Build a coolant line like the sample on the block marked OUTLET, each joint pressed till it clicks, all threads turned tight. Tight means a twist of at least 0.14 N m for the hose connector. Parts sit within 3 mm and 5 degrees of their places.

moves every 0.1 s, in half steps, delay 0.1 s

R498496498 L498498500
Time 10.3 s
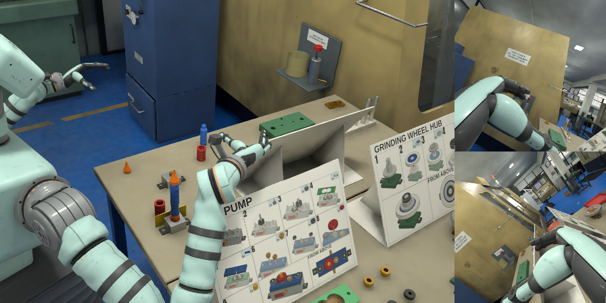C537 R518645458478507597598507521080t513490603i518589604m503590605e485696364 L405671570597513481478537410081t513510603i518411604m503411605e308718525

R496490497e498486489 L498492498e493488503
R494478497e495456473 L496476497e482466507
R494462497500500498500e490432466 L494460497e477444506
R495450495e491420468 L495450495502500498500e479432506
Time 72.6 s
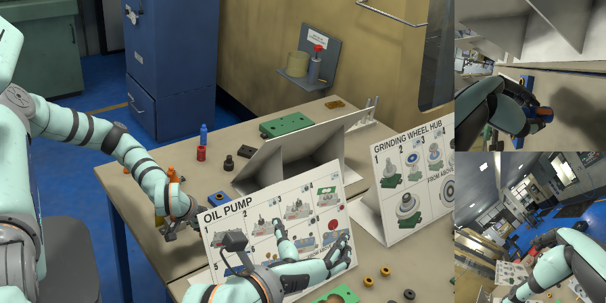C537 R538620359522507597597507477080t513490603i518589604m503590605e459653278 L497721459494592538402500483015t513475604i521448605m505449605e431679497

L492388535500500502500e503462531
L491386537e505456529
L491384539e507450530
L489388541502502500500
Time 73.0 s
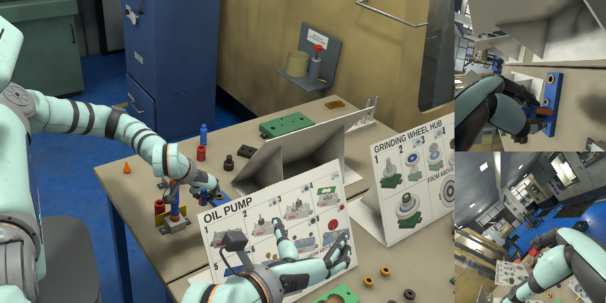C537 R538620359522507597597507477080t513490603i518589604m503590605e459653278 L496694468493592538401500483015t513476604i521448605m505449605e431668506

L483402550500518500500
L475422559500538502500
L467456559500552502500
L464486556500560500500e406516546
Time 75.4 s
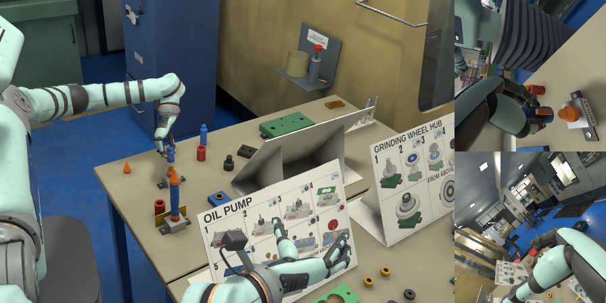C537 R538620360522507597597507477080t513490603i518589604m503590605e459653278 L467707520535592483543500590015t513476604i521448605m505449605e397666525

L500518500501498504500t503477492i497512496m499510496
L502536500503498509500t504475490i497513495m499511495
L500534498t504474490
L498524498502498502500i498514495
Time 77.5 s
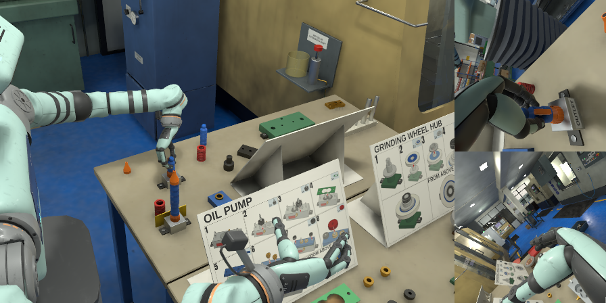C537 R538620359522507597597507477080t513490603i518589604m503590605e459653278 L468716520531594485542501591014t512475604i519448605m505449605e399670522

hold
L496498499497500495500
L496498501493500493500
L496498501495500495500
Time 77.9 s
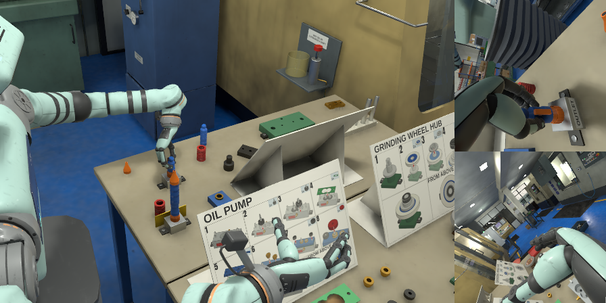C537 R538620360522507597597507477080t513490603i518589604m503590605e459653278 L468716520533593483542501591014t512475604i519448605m505449605e399670522

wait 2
Lt502481494i499510497m500509496
Lt501493498i500503499m500503498
Lt500501500i500499500m500499500
Lt500501500m500499500
Lt500501500i499498500m500498500
Lt500502500i500498500m500498500
Lt500505500i500494500m500493500
L498496500t501512500i500488501m500487500
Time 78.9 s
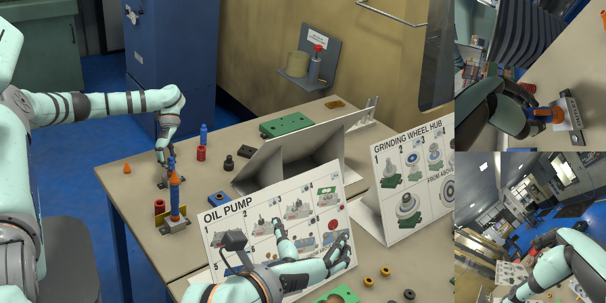C537 R538620359522507597597507477080t513490603i518589604m503590605e459653278 L468716520534592482542502591020t512478604i519446605m505446605e398671522

Lt501509500i501490500
Lm500493500
hold
Li500499500
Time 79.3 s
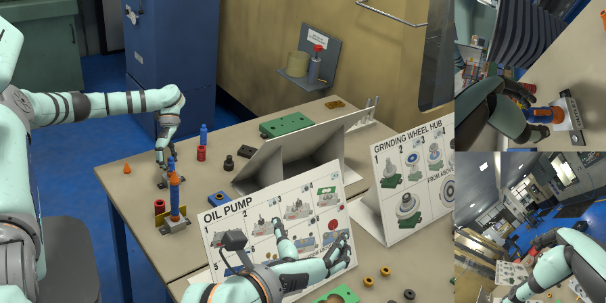C537 R538620360522507597597507477080t513490603i518589604m503590605e459653278 L468716520534592482542502591040t513487604i520435605m505434605e398671522

hold
hold
L496492501
L487470506
L479448513500498500500
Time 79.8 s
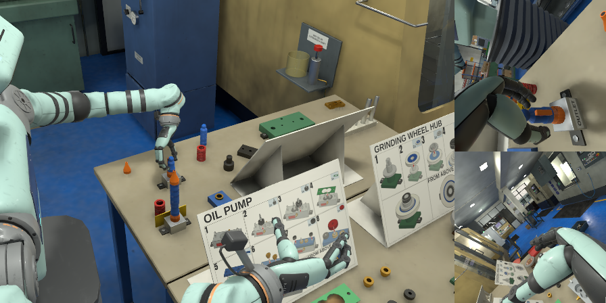C537 R538620360522507597597507477080t513490603i518589604m503590605e459653278 L467713521534592482542502591042t513488604i520434605m505434605e397669523

L476432530498482498500
L477428549498466498500
L495452562500452498500
L516482568500440498500
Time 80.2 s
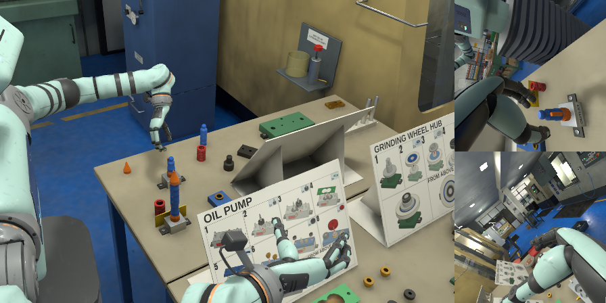C537 R538620359522507597597507477080t513490603i518589604m503590605e459653278 L463701531538592491519502598042t513488604i520434605m505434605e389662527

L530498568503436496500
L538508570503436496500
L543512569503436496500
L545514567505436497500
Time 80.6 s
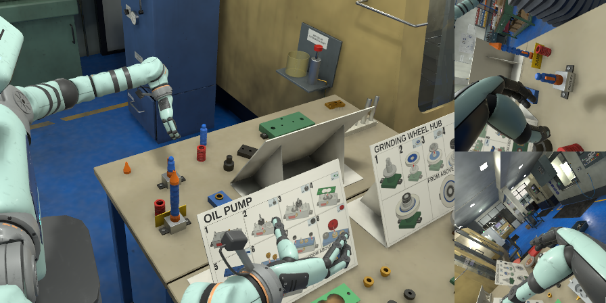C537 R538620360522507597597507477080t513490603i518589604m503590605e459653278 L472702547539591511471501596042t513488604i520434605m505434605e390664526

L547516565505436497500
L547514565505436497500
L547514565505436497500
L546514563505438497500
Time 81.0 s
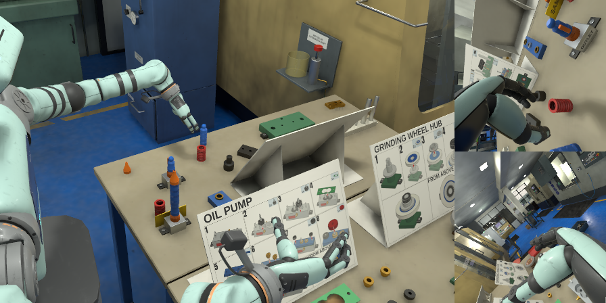C537 R538620360522507597597507477080t513490603i518589604m503590605e459653278 L482706562530591529430500572042t513488604i520434605m505434605e396665525

L538512551505450497500
L526506535504464499500
L513502517504482499500
L503498505502494498500
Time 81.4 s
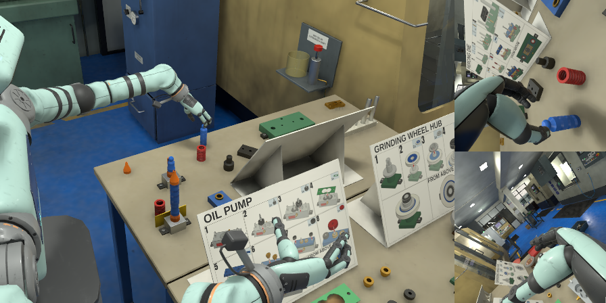C537 R538620360522507597597507477080t513490603i518589604m503590605e459653278 L488708571522590538413500550042t513488604i520434605m505434605e402665524

hold
hold
L503514507502500500500
L508532514
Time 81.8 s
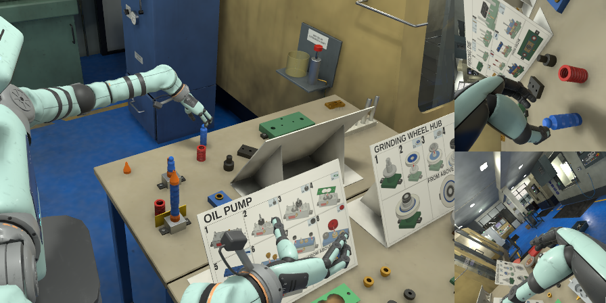C537 R538620360522507597597507477080t513490603i518589604m503590605e459653278 L488709572522589539413500549042t513488604i520434605m505434605e403665523

L511540516
L511542518
L509534516
L505524509
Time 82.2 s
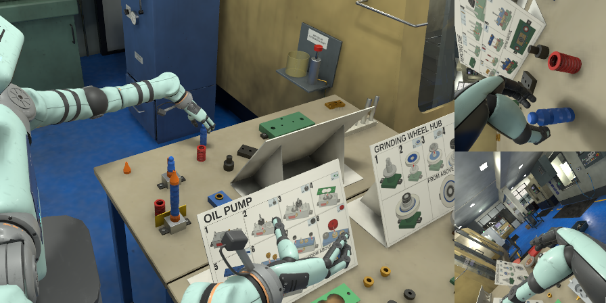C537 R538620360522507597597507477080t513490603i518589604m503590605e459653278 L491719576522590539413500550042t513488604i520434605m505434605e415664519

L502510502
hold
hold
hold
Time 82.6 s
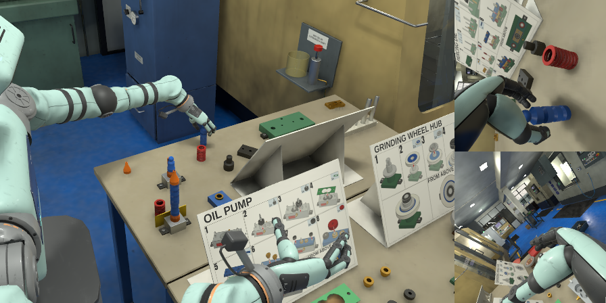C537 R538620359522507597597507477080t513490603i518589604m503590605e459653278 L491721576522589539413499550042t513488604i520434605m505434605e419662518

hold
hold
L496496497
hold
hold
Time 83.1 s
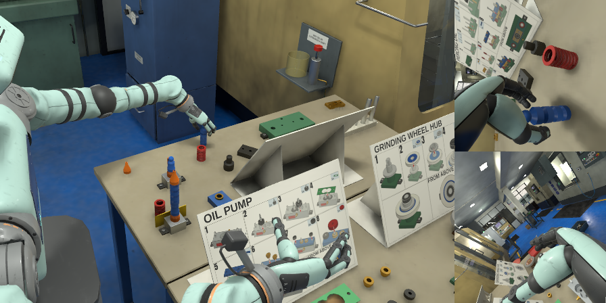C537 R538620360522507597597507477080t513490603i518589604m503590605e459653278 L491720576522589539413499550042t513488604i520434605m505434605e418663518

hold
Lt500495500i500505500m501505500
L498496498
Lt500495500
Lt500496500i500504500m500505500
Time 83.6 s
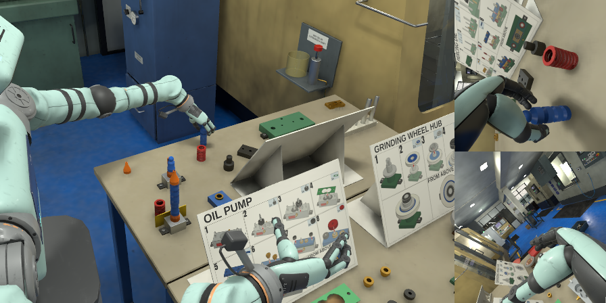C537 R538620360522507597597507477080t513490603i518589604m503590605e459653278 L491720576522589539413499549034t513485604i520438605m506438605e418663518

Lt500496500i500504500m500505500
Li500504500m500505500
Lt500496500i500504500m500505500
Li500504500m500505500
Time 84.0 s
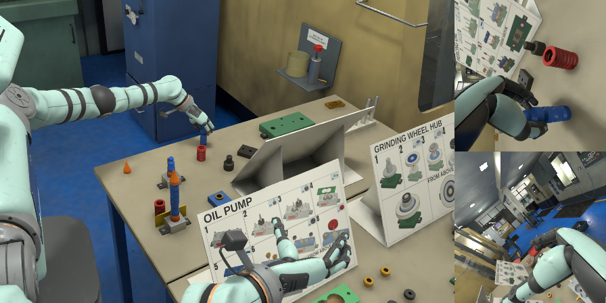C537 R538620360522507597597507477080t513490603i518589604m503590605e459653278 L491720576522589539413499549025t513480604i520443605m506444605e418663518

Lt500496500i500504500m500505500
Lt500501500i500504500m500501500
Li500504500
Lt500495499i500501500m500503499
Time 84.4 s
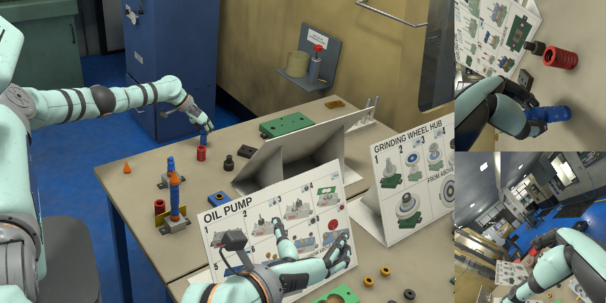C537 R538620360522507597597507477080t513490603i518589604m503590605e459653278 L491720576522589539413499549022t513481605i520447605m506446606e418663518

Lt501484496i499504498m499508497
Lt502479494i499506497m499510496
L496480497i499507497
L495452493t501482495i499508498
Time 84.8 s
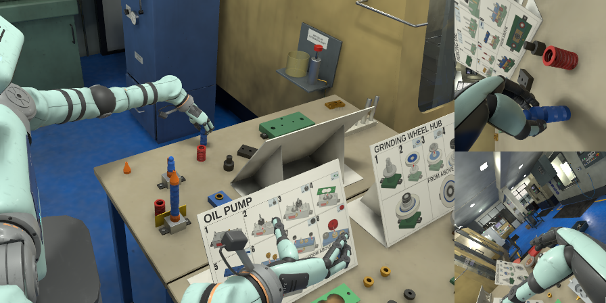C537 R538620360522507597597507477080t513490603i518589604m503590605e459653278 L491719576522589539413499549018t513477604i520447605m505447605e416663519

L489424480500502498500t501481494m500511495
L479404458500506498500t501479493i498510497m500512495
L470398440500510500500t502476491i498511496m499513494
L468400429498512500500
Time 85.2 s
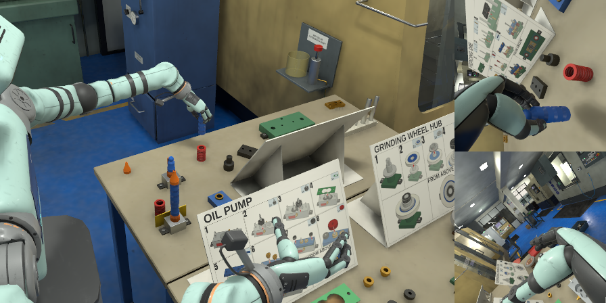C537 R538620360522507597597507477080t513490603i518589604m503590605e459653278 L488703570523589540414499551018t513477604i520447605m506447605e403664524

L466412419498512500500
L460432406498512500500
L456454395498510500500
L453476388496510499500
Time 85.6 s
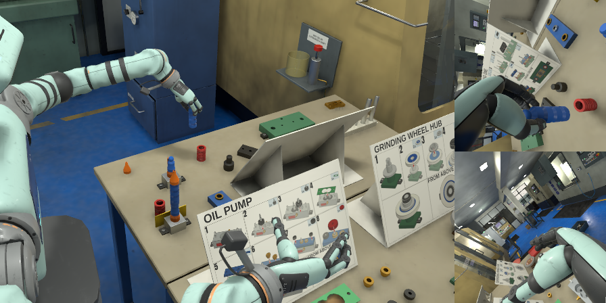C537 R538620360522507597597507477080t513490603i518589604m503590605e459653278 L479685548526589538419499558017t513477604i520447605m504447605e381658529

L451490386496512499500
L451496388498512502500
L458504403498508502500
L472514432498506502500
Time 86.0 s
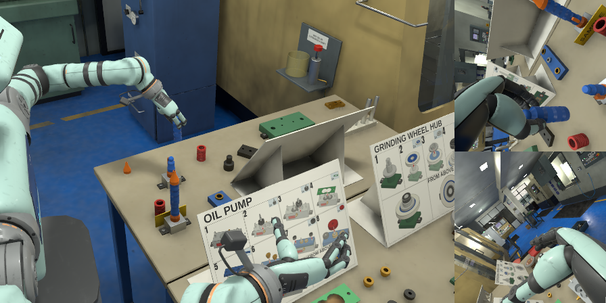C537 R538620359522507597597507477080t513490603i518589604m503590605e459653278 L470685524529589536423499564017t513477604i520447605m504447605e369654528

L485514461
L493506484498502500500
Lt501477491
L498498500498502500500
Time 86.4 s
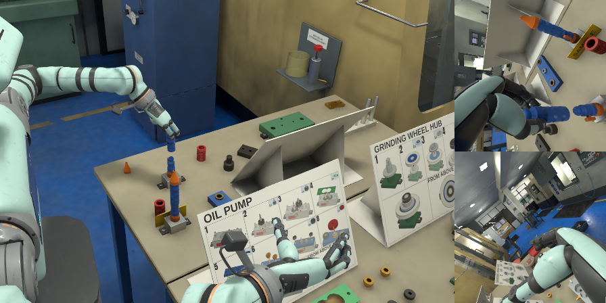C537 R538620360522507597597507477080t513490603i518589604m503590605e459653278 L468687519529589535424499565017t513477604i520447605m504447605e367655528

hold
hold
L498518500495500503500t501476491i498512496m500514494
L500538500493500505500
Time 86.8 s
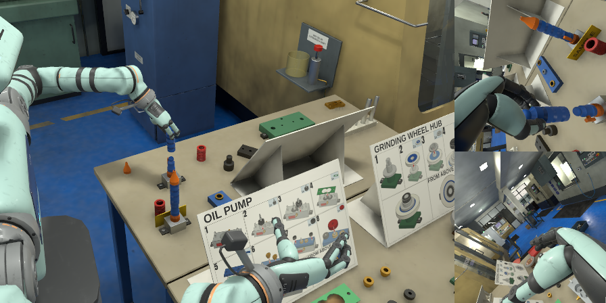C537 R538620360522507597597507477080t513490603i518589604m503590605e459653278 L468688519529589534425500566017t513477604i520447605m504447605e367655528

L500536502495500503500
L498524502
L498516500
L498514500
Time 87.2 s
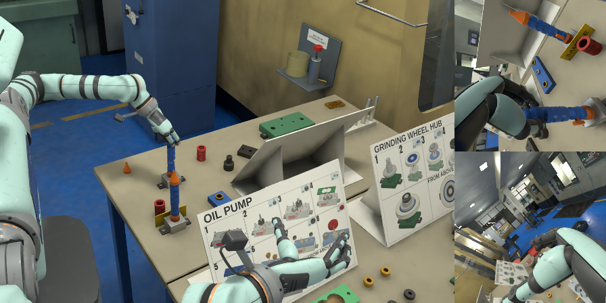C537 R538620360522507597597507477080t513490603i518589604m503590605e459653278 L468696519527591531425500566017t513477604i519447605m504447605e368660527

L500514502
L500518502
L499522504
L501526506t504475491m500513494
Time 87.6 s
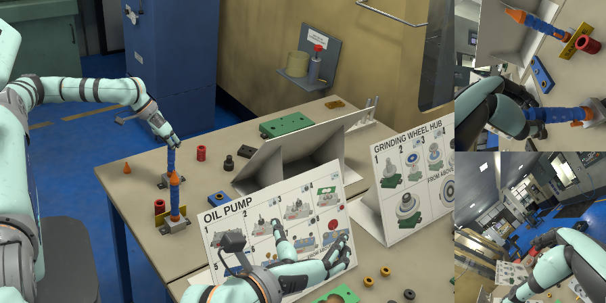C537 R537620359522506597597507477080t513490603i518589604m503590605e459653278 L468698519528591531425500566017t510477604i519448605m504447605e368661526

L501526508
hold
hold
L499520506497500504500
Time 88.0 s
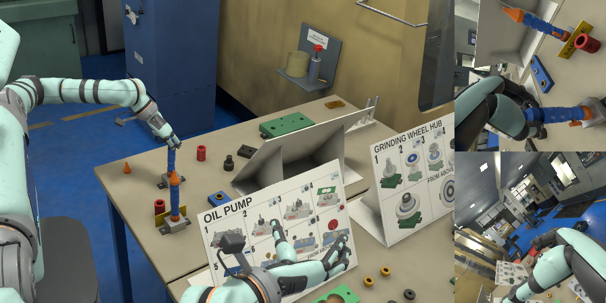C537 R537620359522506597597507477080t513490603i518589604m503590605e459653278 L468698519528591532425500566017t509477603i519448605m503447605e368662526

hold
hold
L497506504
L494494501
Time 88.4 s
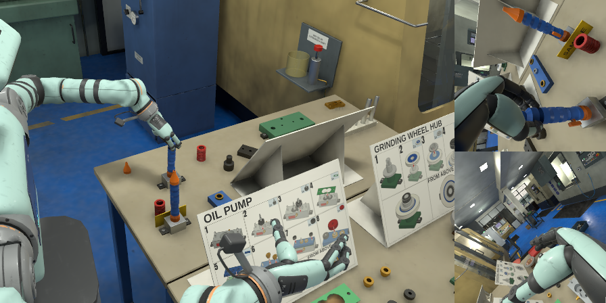C537 R537620359522506597597507477080t513490603i518589604m503590605e459653278 L468698519527591532424500565016t508477603i519449604m503446605e368662526

L496492501
hold
hold
hold
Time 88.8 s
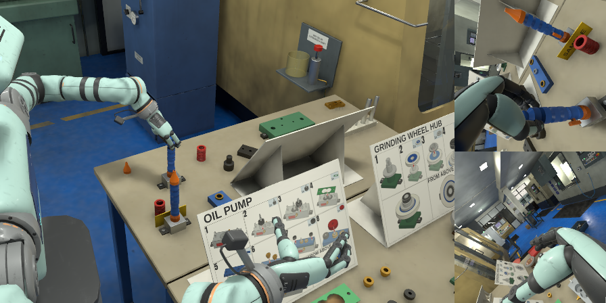C537 R538620360522507597597507477080t513490603i518589604m503590605e459653278 L468698520526591531425500566017t510477604i519448605m504446605e368660527

L496496497502500498500
L497496495505500497500
hold
L496496497
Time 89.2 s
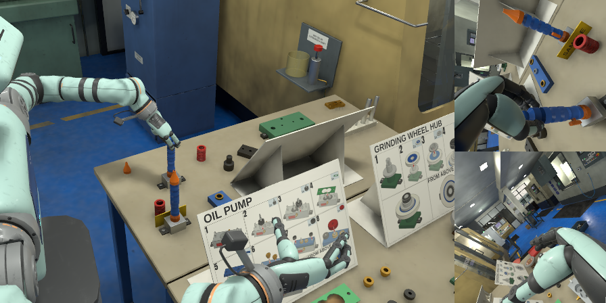C537 R538620360522507597597507477080t513490603i518589604m503590605e459653278 L468698519528590533425499566017t510477604i519448605m504447605e367660526

Lt504475491
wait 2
Lt502487496i499506498m501507497
Lt501500500i500500501m500501500
Lt500501500i500499500m500499500
Lt500501500i500498500m499498500
Lt500501500m500498500
Lt500502500i500497500m500497500
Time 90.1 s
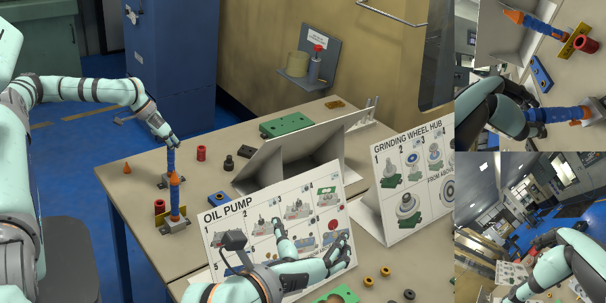C537 R538620360522507597597507477080t513490603i518589604m503590605e459653278 L467697519528590533425499566021t510479604i520446605m504445606e367660526

Lt501508500i500491500m501492500
Lt502509500i500489500m501490500
Lt502507500
hold
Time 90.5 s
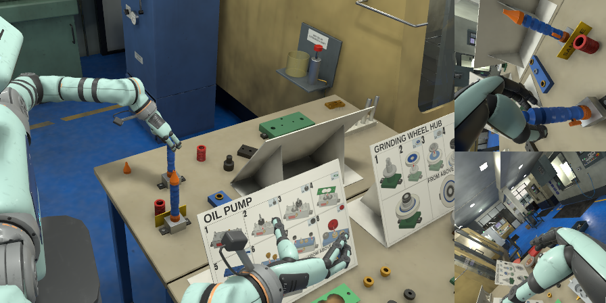C537 R538620360522507597597507477080t513490603i518589604m503590605e459653278 L467697519528590533425499566037t511486604i520437605m504436606e367660526

Lt501501500m501499499
hold
Lm501500500
hold
L493484495
L486460485
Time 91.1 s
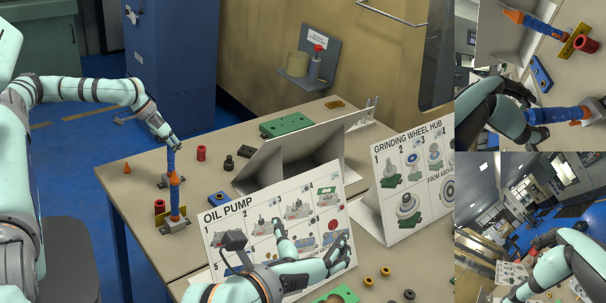C537 R538620360522507597597507477080t513490603i518589604m503590605e459653278 L467696519528590533425499566042t512488604i520434605m506434605e367659527

L472454477e477468504
L453468467e458470497
L439502479495494505500e447476491
L432544506489484514500e450492485
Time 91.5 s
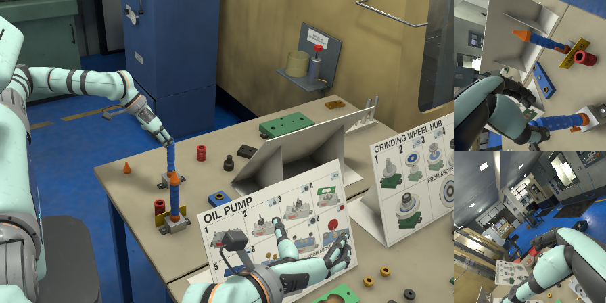C537 R538620359522507597597507477080t513490603i518589604m503590605e459653278 L458691513526591532423499564042t512488604i520434605m506434606e358653526

L431570532484476522500
L435574547481472525500
L436572554481470527500
L438568554481470529500
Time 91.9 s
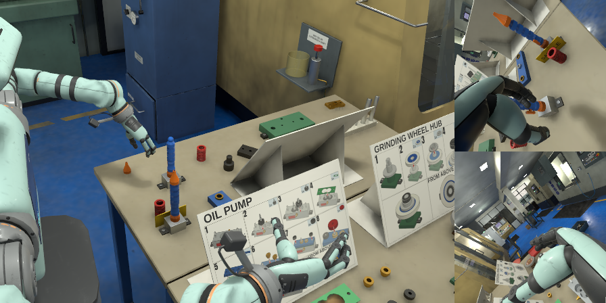C537 R538620360522507597597507477080t513490603i518589604m503590605e459653278 L443708522504597522413492548042t512488604i520434605m506434606e350652523

L445558545483474525500
L457544535488480520500
L474526522494488513500
L488508508
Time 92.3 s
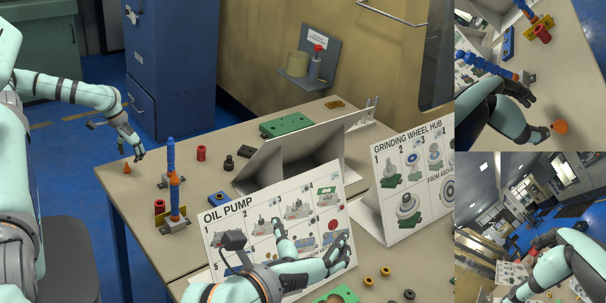C537 R538620360522507597597507477080t513490603i518589604m503590605e459653278 L433718530486598511408483535042t512488604i520434605m506434606e350652523

hold
hold
hold
hold
L498516502t501497501i500502500m500502500
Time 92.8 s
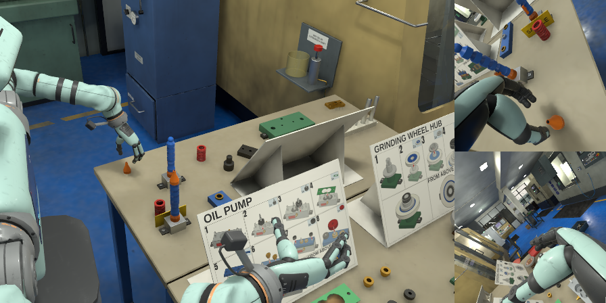C537 R538620360522507597597507477080t513490603i518589604m503590605e459653278 L432718530486598511408482535042t512488604i520434605m506434606e349652523

L495534503t501493500i500503500m500504499
L493544505500498500500t500498500i500502500m500502500
L493548505
L495540505t500502500
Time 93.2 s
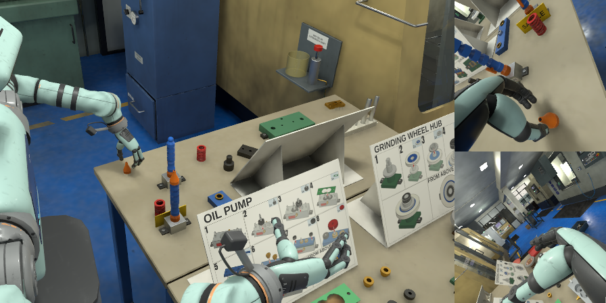C537 R538620360522507597597507477080t513490603i518589604m503590605e459653278 L432725530485598511408482535035t513484604i520436605m506436605e350657522

L495526503
L496512501
hold
hold
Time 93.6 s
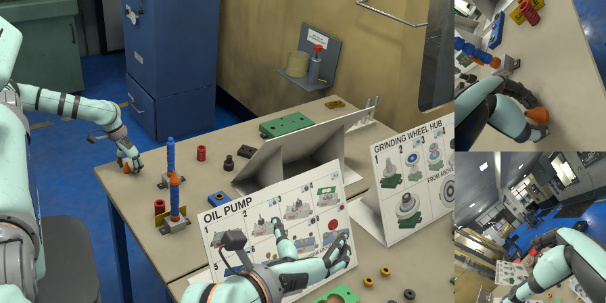C537 R538620360522507597597507477080t513490603i518589604m503590605e459653278 L431732531485598511408482535037t513486604i520436605m506436605e350662520

hold
Lt500495500i500505500m500506500
hold
Lt500495500i500505500
Lt500496500i500505500m500506500
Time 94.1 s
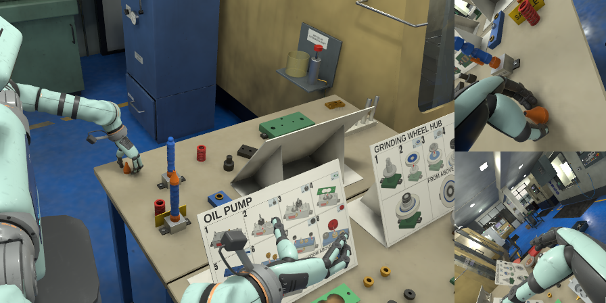C537 R538620360522507597597507477080t513490603i518589604m503590605e459653278 L431732531485598511408482535029t513482604i520440605m506441606e350662520

Lt500496500i500505500m500506500
Lt500496500i500505500m500506500
Lt500496500i500505500m500506500
Lt500501500i500505500m500506500
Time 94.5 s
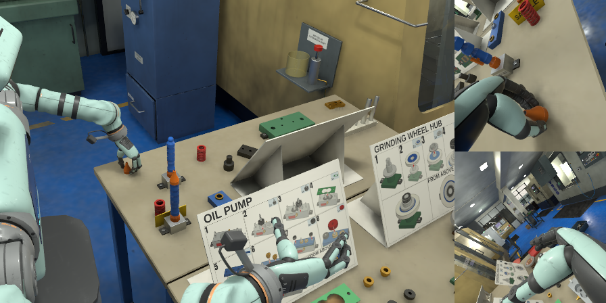C537 R538620360522507597597507477080t513490603i518589604m503590605e459653278 L431732531485598511408482535021t513479605i520445605m506446606e350662520

Lt500496499i500502499m500502499
Lt501487496i499505498m499505497
Lt502477493i499507497m499507495
Lt502477492i499509497m499509495
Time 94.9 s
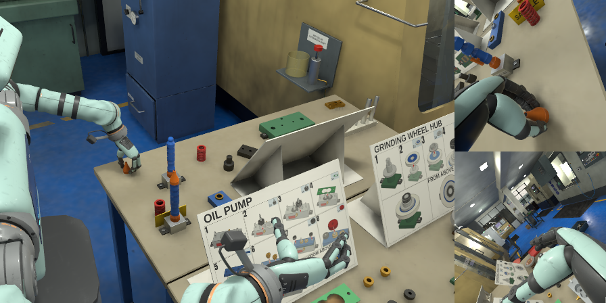C537 R538620360522507597597507477080t513490603i518589604m503590605e459653278 L431732531485598511408482535018t513479604i520448605m506449605e350662520

L500480498t502478493i499510497m500510496
L500452498500502500500e495474507
L507422497500506500500m500511495
L517396495500512500500t502480493
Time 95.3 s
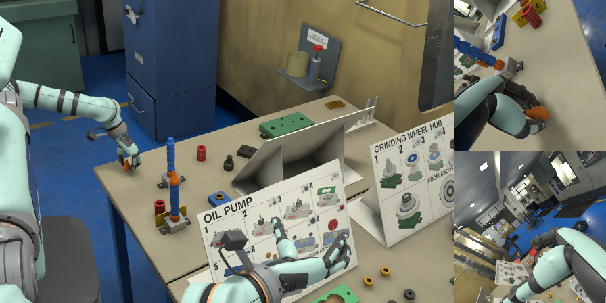C537 R538620360522507597597507477080t513490603i518589604m503590605e459653278 L431728531485598511408482535016t513476604i521447605m506448606e349659521

L524382492498514500500
L526378490498516500500
L530378489500516500500
L533380488500516500500
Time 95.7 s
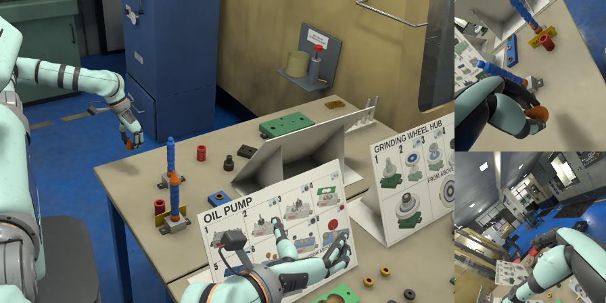C537 R538620360522507597597507477080t513490603i518589604m503590605e459653278 L436703530487598513412483544016t513476604i521447605m506448605e352643525

L548390484498518500500
L569408478498520500500e571494523
L588434473498520500500e593536525
L603468468498518500500e618558519
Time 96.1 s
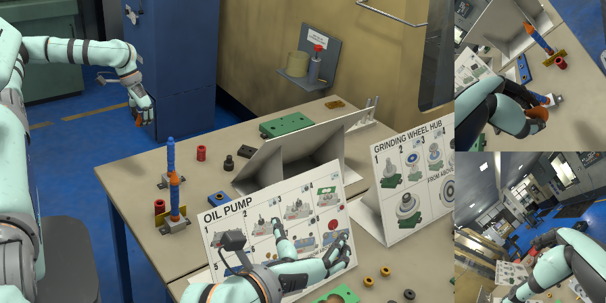C537 R538620359522507597597507477080t513490603i518589604m503590605e459653278 L447680526489598514419483556016t513476604i521447605m506448605e363634529

L597492469500514498500e606552509
L571508476502510498500
L537518484
L511504494501502496500
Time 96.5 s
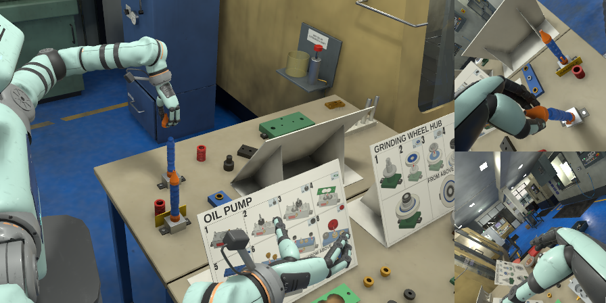C537 R538620360522507597597507477080t513490603i518589604m503590605e459653278 L467679521489598515426482565016t513476604i521447605m506448605e385644532

L498498498
hold
hold
hold
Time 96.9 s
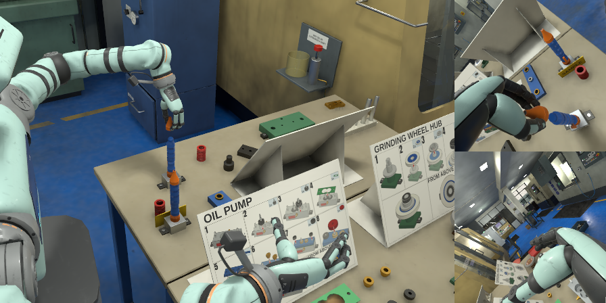C537 R538620359522507597597507477080t513490603i518589604m503590605e459653278 L469679520490598515426483565016t513476604i521447605m506448605e387646531

hold
L498500502
Lt503479493i497511496
hold
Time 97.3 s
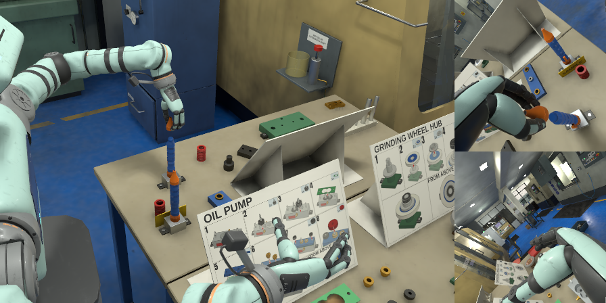C537 R538620359522507597597507477080t513490603i518589604m503590605e459653278 L469680520490598515426483565016t513476604i521447605m506448605e386646531

hold
hold
L500518500502500498500t503476491i498513495m499513494
L500538500t503475490
